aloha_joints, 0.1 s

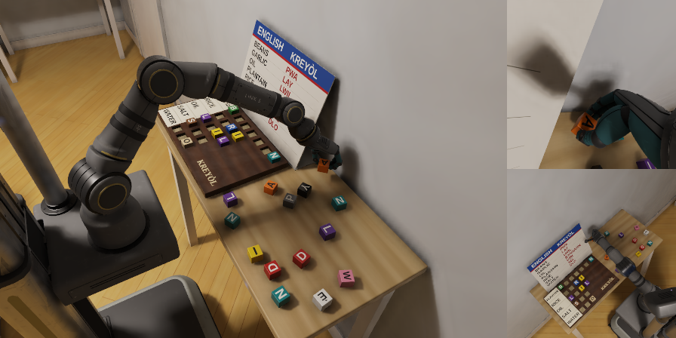R joints -17 38 -29 87 -3 24 49, 626 -71 65, 12 13 -98, 71 -70 0, 26, tips 13 20 104, 18 58 105, 3 59 105. Torso joints 468. Base. Camera 102 -632 755, 34 64 -69, 88 -47 0
[-0.298, 0.669, -0.498, 1.514, -0.046, 0.426, 0.858, 0.32, 0.013, 0.020, 0.104, 0.018, 0.058, 0.105, 0.003, 0.059, 0.105, 0.468, 0.000, 0.000, 0.000]

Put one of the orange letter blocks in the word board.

[-0.279, 0.647, -0.476, 1.513, -0.050, 0.434, 0.812, 0.14, 0.014, 0.032, 0.101, 0.017, 0.050, 0.103, 0.004, 0.056, 0.104, 0.468, 0.000, 0.000, -0.001]
